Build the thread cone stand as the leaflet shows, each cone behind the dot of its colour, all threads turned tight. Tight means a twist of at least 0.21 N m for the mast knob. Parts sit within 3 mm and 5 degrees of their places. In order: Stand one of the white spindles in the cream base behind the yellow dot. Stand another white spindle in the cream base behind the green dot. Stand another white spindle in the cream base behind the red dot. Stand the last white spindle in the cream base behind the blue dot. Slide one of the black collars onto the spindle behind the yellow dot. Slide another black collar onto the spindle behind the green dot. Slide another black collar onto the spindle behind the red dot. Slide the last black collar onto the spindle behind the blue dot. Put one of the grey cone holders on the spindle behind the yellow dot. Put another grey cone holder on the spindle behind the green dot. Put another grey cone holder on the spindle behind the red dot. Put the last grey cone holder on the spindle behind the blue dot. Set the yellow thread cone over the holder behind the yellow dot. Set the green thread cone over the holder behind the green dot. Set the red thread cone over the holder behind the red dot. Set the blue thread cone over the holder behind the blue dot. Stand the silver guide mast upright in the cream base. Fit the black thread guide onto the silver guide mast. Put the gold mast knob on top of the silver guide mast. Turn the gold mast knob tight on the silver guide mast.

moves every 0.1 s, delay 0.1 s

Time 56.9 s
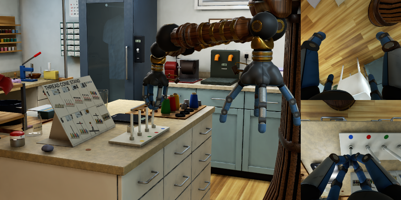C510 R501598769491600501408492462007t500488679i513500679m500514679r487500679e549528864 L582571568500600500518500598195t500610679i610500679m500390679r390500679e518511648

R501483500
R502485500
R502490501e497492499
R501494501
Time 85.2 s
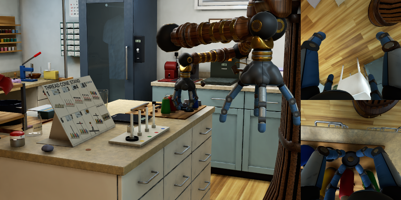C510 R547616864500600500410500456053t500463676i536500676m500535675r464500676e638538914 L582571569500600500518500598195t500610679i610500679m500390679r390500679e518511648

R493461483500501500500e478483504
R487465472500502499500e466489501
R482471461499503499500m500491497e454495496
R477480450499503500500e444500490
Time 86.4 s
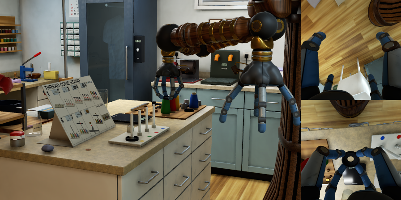C510 R519591802501600501405501470053t500463676i536500676m500535676r464500676e576532893 L582571568500600500518500598195t500610679i610500679m500390679r390500679e518511648

R474493442499504501500e454498453
R474492442499504501500e457495451
R473492442499504501500e461494449
R473492442499504502500e464493445
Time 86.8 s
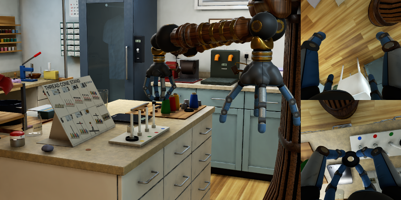C510 R507588776501600501403501475053t500463676i536500676m500535676r464500676e554531871 L582571568500600500518500598195t500610679i610500679m500390679r390500679e518511648

R473493443499504502500e468491445
R473493443499504502500
R473492444499504501500
R475493448499503501500e481490446
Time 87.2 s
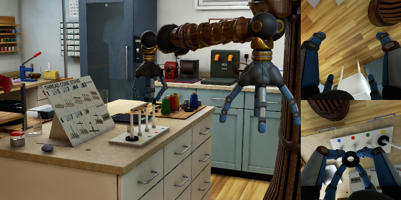C510 R495585749501600500402501482053t500463676i536500676m500535676r464500676e540527846 L582571568500600500518500598195t500610679i610500679m500390679r390500679e518511648

R478495455499503502500e485489451
R484501468
R489508479499501502500
R494512491
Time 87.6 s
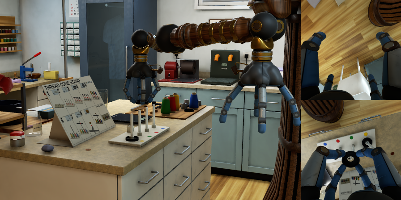C510 R487585731501600500401501485053t500463676i536500676m500535676r464500676e534523825 L582571568500600500518500598195t500610679i610500679m500390679r390500679e518511648

R498511499i488501495
R500507502
hold
R501499501r511501496
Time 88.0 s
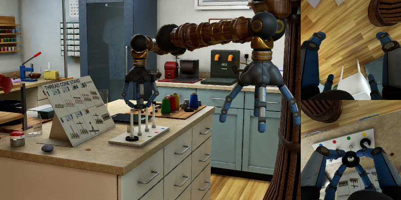C510 R485589729500600500401500486053t500463676i536500676m500535676r464500676e534525822 L582571568500600500518500598195t500610679i610500679m500390679r390500679e517511648

hold
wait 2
R502499502500501500500
hold
hold
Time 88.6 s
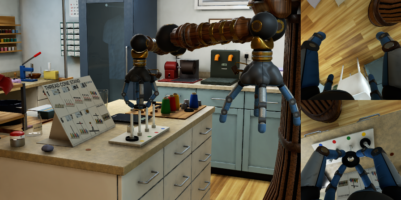C510 R485589729500600500401500486053t500463676i536500676m500535676r464500676e534526822 L582571568500600500518500598195t500610679i610500679m500390679r390500679e518511648

R501498501
hold
hold
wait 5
R501504501
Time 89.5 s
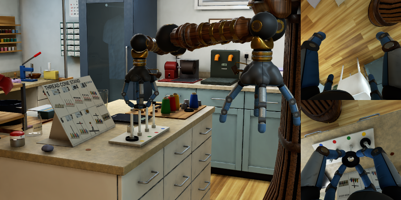C510 R485589729500600500401500487053t500463676i536500676m500535676r464500676e534525822 L582571568500600500518500598195t500610679i610500679m500390679r390500679e518511648

R500510501
R501520501
R501529501e503512496
R501537501e503514494
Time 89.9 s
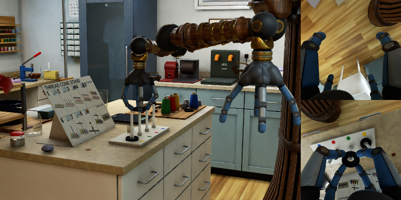C510 R485594729500600500401500487053t500463676i536500676m500535676r464500676e535528822 L582571568500600500518500598195t500610679i610500679m500390679r390500679e518511648

R501540501
R502536501
R502527500
R501518501
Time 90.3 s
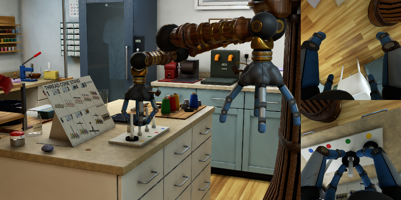C510 R485611729501600500401501487053t500463676i536500676m500535676r464500676e537536820 L582571568500600500518500598195t500610679i610500679m500390679r390500679e518511648

R502513501
R501511501
R501511501m499490496e500502495
R501511501t500505498
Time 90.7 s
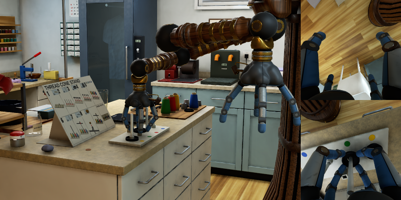C510 R485618729500600500401500487053t500463676i536500676m500535676r464500676e538540819 L582571568500600500518500598195t500610679i610500679m500390679r390500679e518510648

R501509501
hold
R502500501m500490496
Rr511501496
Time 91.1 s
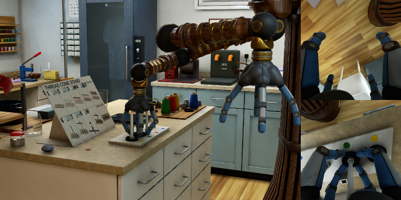C510 R485622729500600500401500487053t500463676i536500676m499535676r464500676e538541819 L582571568500600500518500598195t500610679i610500679m500390679r390500679e518510648

hold
Rt500504498i491501496m500493497r508501497
Rt500501500i497500499m500497499r503500499
Rt500499500i501500500m500501500r499500500
Rt500499500i501500500m500501500r499500500
Rt500498500i502500500m500502500r498500500
Rt500498500
hold
Rt500498501i503500501m500503501r498500501
R501498501t500498501i504500501m500504501r497500501
R501494501t500497501
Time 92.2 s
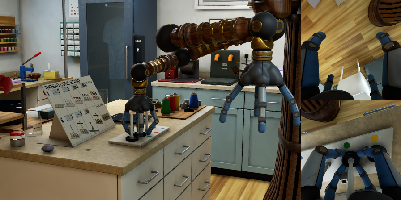C510 R485622729500600500401500487059t500460677i539500677m500539676r461500677e538541819 L582571568500600500518500598195t500610679i610500679m500390679r390500679e518510648

R501487501m500502501r498500501
R501474500t500498501i502500501m500503501r497500501
R501462501t500498501i503500501r497500501
R502452503m500502501e492476503
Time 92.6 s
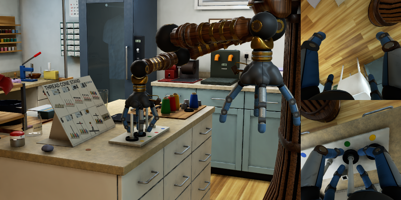C510 R485616729500600500401500487066t500457678i542500678m500542678r458500678e538539820 L582571568500600500518500598195t500610679i610500679m500390679r390500679e518510648

R504449507501499500500m500502501e492473506
R507454517500498500500t500499500r499500500e496480515
R511464529500496499500e501487526
R516477544500495499500e507494539
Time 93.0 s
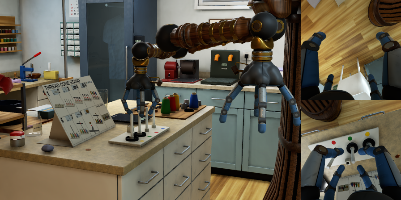C510 R486596733499600500401499485070t500456679i544500678m500545679r456500678e535529826 L582571568500600500518500598195t500610679i610500679m500390679r390500679e518511648

R520489555500494499500e514500550
R523496562500493499500e520504555
R524499564501492499500e524504555
R524500564501492499500e528505554
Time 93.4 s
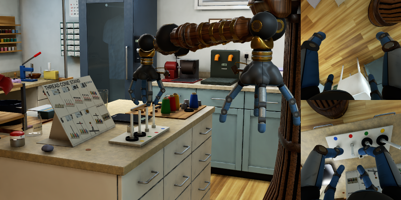C510 R494589755499600499403499476071t500455679i544500678m500545679r455500678e541528848 L582571568500600500518500598195t500610679i610500679m500390679r390500679e518510648

R523500563501493499500e531503552
R523500564501493499500e534501550
R524500564500493498500e537500548
R524500564500493498500e541499547
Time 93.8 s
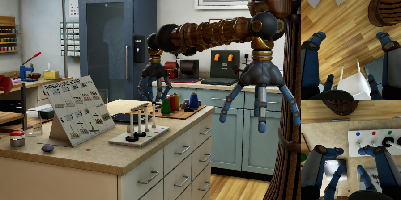C510 R503589783498600500406498465071t500455679i544500678m500545679r455500678e556529873 L582571568500600500518500598195t500610679i610500679m500390679r390500679e518510648

R524499564501492499500e543499543
R524499564501492499500e546497541
R524500564501493499500e548495538
R523500564501493499500e550494535
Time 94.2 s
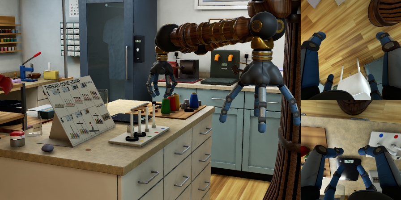C510 R513589810499600500411499454071t500455679i544500678m500545679r455500678e576529894 L582571568500600500518500598195t500610679i610500679m500390679r390500679e518511648

R523500564500493499500e552494531
R523500564500493499500e553494527
R524499564501493499500e552493523
R524499563501493499500e552492520
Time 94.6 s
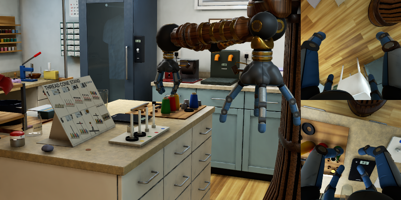C510 R522589838499600499417499445071t500455679i544500678m500545679r455500678e600527909 L582571568500600500518500598195t500610679i610500679m500390679r390500679e518511648

R523499563501493500500e551492516
R523499563501493500500e549492512
R523499562500493499500e545491509
R523499562500493499500e544491507
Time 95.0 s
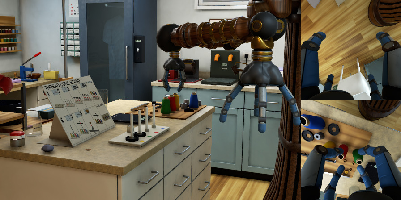C510 R532589867499600500424499435071t500455679i544500678m500545679r455500678e624523917 L582571569500600500518500598195t500610679i610500679m500390679r390500679e518511648

R523499562501493500500e540492504
R523499562501493500500e536493502
R523499561501493500500e532492501
R522499557501493500500e527492500
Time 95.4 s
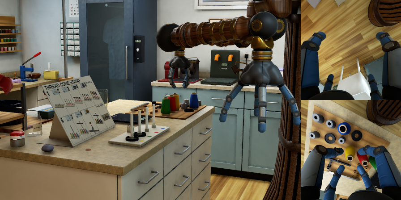C510 R541589894500600499431499427071t500455679i544500678m500545679r455500678e643520919 L582571569500600500518500598195t500610679i610500679m500390679r390500679e518511648

R519500550501494500500e520495499
R514505538501496500500e513498499
R510511525501497500500
R506513512
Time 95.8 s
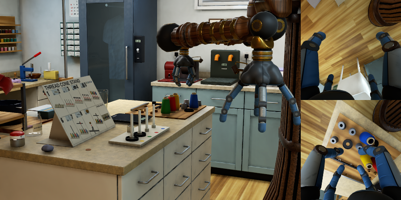C510 R549590917500600499438499421071t500455679i544500678m500545679r455500678e654518919 L582570569500600500518500598195t500610679i610500679m500390679r390500679e518511648

R502512503
R501507500
hold
hold
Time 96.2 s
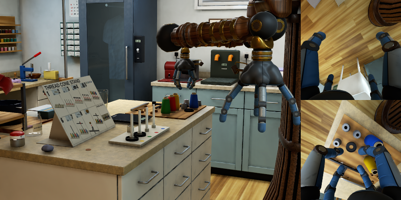C510 R550595920500600500439500420071t500455679i544500678m500545679r455500678e655520918 L582570569500600500518500598195t500610679i610500679m500390679r390500679e518511648

hold
hold
R500499499
R500499498
R500499498
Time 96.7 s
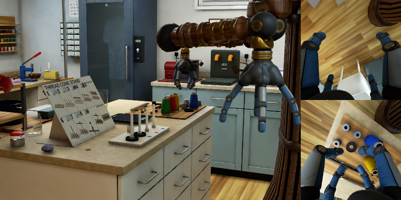C510 R550595920500600500439500420071t500455679i544500678m500545679r455500678e655520918 L582571569500600500518500598195t500610679i610500679m500390679r390500679e518511648

hold
hold
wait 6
R501505500500501500500
R502512500500502500500
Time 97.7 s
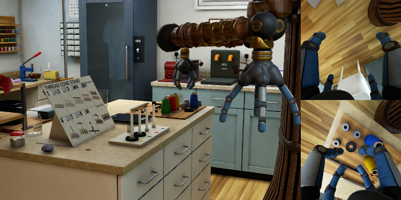C510 R550595920500600500439500420071t500455679i544500678m500545679r455500678e655520918 L582571569500600500518500598195t500610679i610500679m500390679r390500679e518511648

R502522501500503500500
R501530501500504500500e497515497
R501535500e497518496
R501536500e496518496
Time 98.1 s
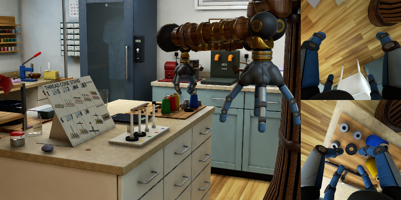C510 R550604920500600499436500423071t500455679i544500678m500545679r455500678e654525917 L582571569500600500518500598195t500610679i610500679m500390679r390500679e518511648

R501535500e497517496
R501531499501500501500
R501523499
R501514499
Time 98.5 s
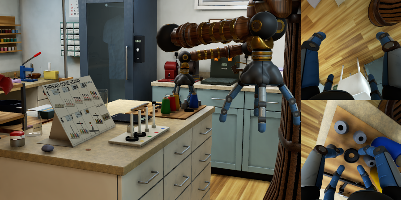C510 R550620920500600500436500423071t500455679i544500678m500545679r455500678e653533915 L582571569500600500518500598195t500610679i610500679m500390679r390500679e518511648

R501506499
R501501500
Rt500504500i496500500m500496500r504500500
hold
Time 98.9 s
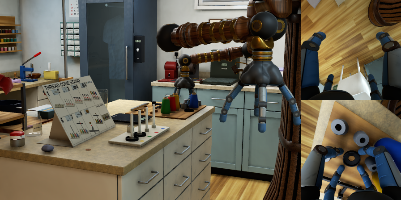C510 R550624920500600500436500424070t500455679i544500678m500545678r455500678e653535914 L582571569500600500518500598195t500610679i610500679m500390679r390500679e518511648

Rt500504500
Rt500504500i496500500m500496500r504500500
Rt500504500m500496500
Rt500504500i496500500m500496500r504500500
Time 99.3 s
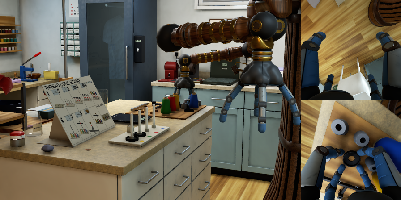C510 R550624920500600500436500424063t500459679i540500678m500541678r460500678e653535914 L582571569500600500518500598195t500610679i610500679m500390679r390500679e518511648

Rt500504500i496500500m500496500r504500500
Rt500504500m500496500r504500500
Rt500504500i501500500m500496500r499500500
Rt500502499i496500499m500497499r504500499
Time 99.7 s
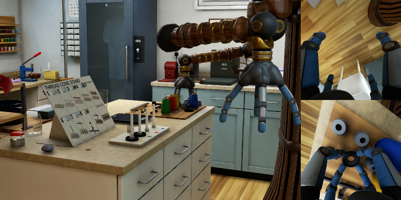C510 R550624920500600500436500424055t500464679i537500679m500538679r463500679e653535915 L582571569500600500518500598195t500610679i610500679m500390679r390500679e518511648

Rt500506497i489500496m500490496r511500496
Rt500511495i483500493m500484493r517500493
Rt500511495i483500493m500483493r517500493
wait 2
R502495500
R502488499
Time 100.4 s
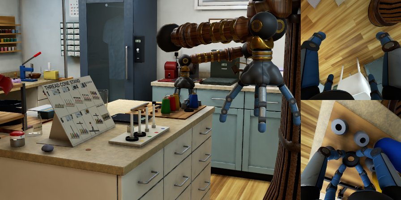C510 R550624920500600500436500423052t500465678i536500678m500536678r465500678e653535914 L582571569500600500518500598195t500610679i610500679m500390679r390500679e518511648

R501476499
R500466497e499483505
R498460493e497479506
R497458488e495479506
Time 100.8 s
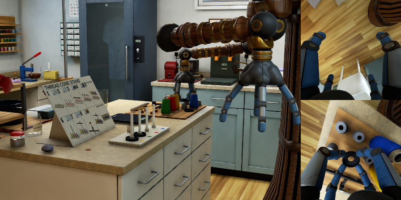C510 R550612920500600500435500424052t500465678i536500678m500536678r465500678e654531916 L582570569500600500518500598195t500610679i610500679m500390679r390500679e518511648

R494461481499501500500e492483505
R491465473e488485505
R487471461500502499500
R484477450500502499500
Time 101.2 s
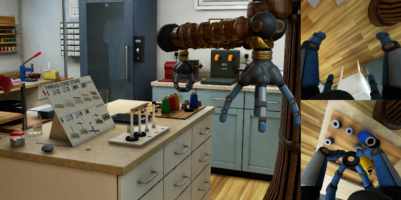C510 R547596910500600500434500425052t500465678i536500678m500536678r465500678e652523918 L582571569500600500518500598195t500610679i610500679m500390679r390500679e518511648

R481485443499502500500
R480492440499503500500e464502500
R480496439499503500500e458503498
R480497439499502500500e455505496
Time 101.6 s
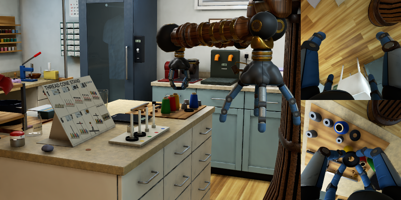C510 R538590884500600501431500427052t500465678i536500678m500536678r465500678e640522919 L582570569500600500518500598195t500610679i610500679m500390679r390500679e518511648

R480497439499502500500e452507493
R480496439500502500500e448506490
R480496439500503500500e446506487
R480496439499503500500e446506484
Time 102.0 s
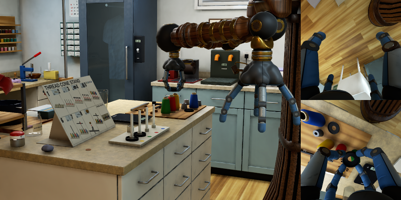C510 R528589854500600501428501431052t500465678i536500678m500536678r465500678e613524914 L582571569500600500518500598195t500610679i610500679m500390679r390500679e518511648

R480496439499502501500e447505481
R480496440499502501500e446504477
R481496440499502500500e446505473
R481496440499503500500e446503469
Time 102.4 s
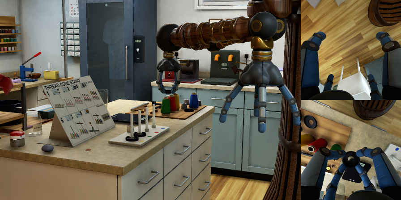C510 R520587830500600501426501433052t500465678i536500678m500536678r465500678e595526907 L582571568500600500518500598195t500610679i610500679m500390679r390500679e518511648

R480497440e447502465
R480496440499502501500e449502461
R481496440499503501500e452500459
R481496440499503501500e454499455
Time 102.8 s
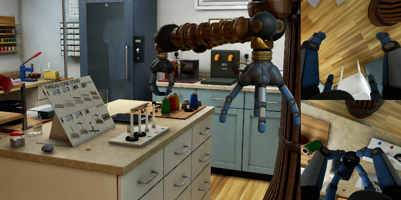C510 R511586803501600500423501436052t500465678i536500678m500536678r465500678e571526891 L582571568500600500518500598195t500610679i610500679m500390679r390500679e518511648

R480496440499502501500e457500452
R480496441499502501500e461499451
R481496441500503501500e464496450
R481496442500503501500e467494448
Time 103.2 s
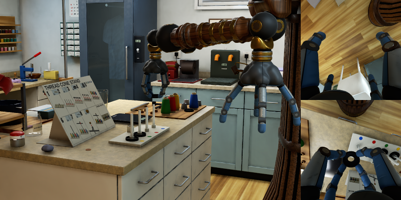C510 R502585775501600501420501440052t500465678i536500678m500536678r465500678e552525870 L582571568500600500518500598195t500610679i610500679m500390679r390500679e518511648

R482496447499502501500
R485497454499502502500
R489504466
R493510478499501501500
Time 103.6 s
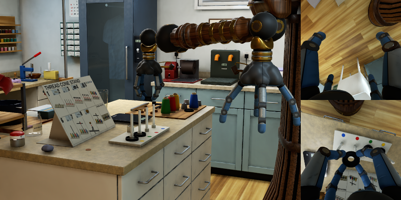C510 R495584752501600501418501442052t500465678i536500678m500536678r465500678e540523848 L582571568500600500518500598195t500610679i610500679m500390679r390500679e518511648

R497513490e497505488
R499512499
R500506502
hold
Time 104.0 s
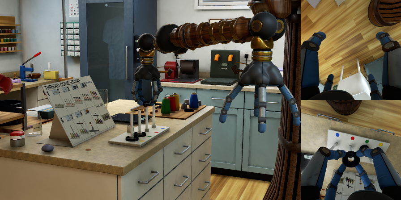C510 R493589748501600501418501443052t500465678i536500678m500536678r465500678e538525842 L582571568500600500518500598195t500610679i610500679m500390679r390500679e518511648

hold
hold
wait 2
R502499502
hold
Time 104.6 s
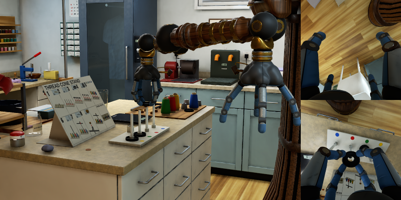C510 R493589748500600500418500443052t500465678i536500678m500536678r465500678e538525842 L582571568500600500518500598195t500610679i610500679m500390679r390500679e518511648

R502499502
hold
hold
hold
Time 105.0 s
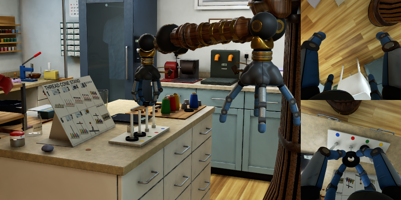C510 R494589748500600500418500443052t500465678i536500678m500536678r465500678e539526843 L582571568500600500518500598195t500610679i610500679m500390679r390500679e518511648

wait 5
R501504501
R500510502
R500520502500500501500
R501529501
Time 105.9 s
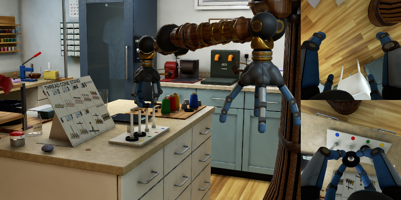C510 R493593749500600500418500443052t500465678i536500678m500536678r465500678e539527843 L582571568500600500518500598195t500610679i610500679m500390679r390500679e518511648

R502537501e503516495
R502539500
R502534501
R501526501
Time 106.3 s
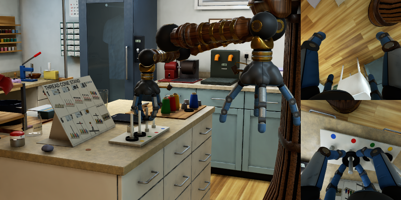C510 R493609748500600500418500443052t500465678i536500678m500536678r465500678e541534842 L582571568500600500518500598195t500610679i610500679m500390679r390500679e518511648

R501518501
R502513501
R501512501
R501511501e500503496
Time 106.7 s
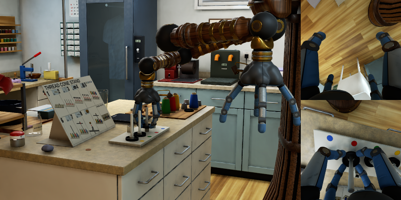C510 R493618749500600500418500443052t500465678i536500678m500536678r465500678e543540841 L582571568500600500518500598195t500610679i610500679m500390679r390500679e518511648

R501510500e499502496
R501509501
hold
R502500501
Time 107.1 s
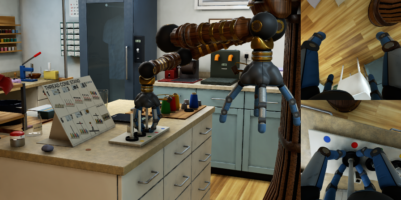C510 R493622749500600500418500443052t500465678i536500678m500536678r465500678e543541840 L582571568500600500518500598195t500610679i610500679m500390679r390500679e518511648

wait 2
Rt500507497i488500495m500488495r513500495
Rt500502499i496500498m500496498r504500498
Rt500499500i501500500m500501500r499500500
Rt500499500i501500500m500501500r499500500
Rt500498500i502500500m500501500r498500500
Rt500498500i502500500m500502500r498500500
Rt500494500i506500500m500506500r494500500
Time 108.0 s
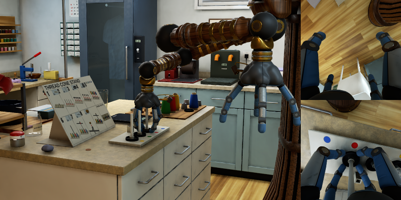C510 R493622749499600500418500443057t500462678i538500678m500538678r462500678e543541840 L582571568500600500518500598195t500610679i610500679m500390679r390500679e518511648

Rt500493500i507500500m500506500r494500500
Rt500494501i505500501
Ri503500501r497500501
R501499500
R501494500i502500500r499500500
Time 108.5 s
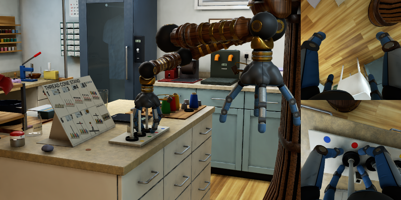C510 R493622749499600500418500443069t500455679i544500678m500544678r456500679e543541840 L582571568500600500518500598195t500610679i610500679m500390679r390500679e518511648

R501487501t500499500i502500501m500501501
R501475502i501500500
R502463504e494481503
R505455509500501500500i499500500e495477509
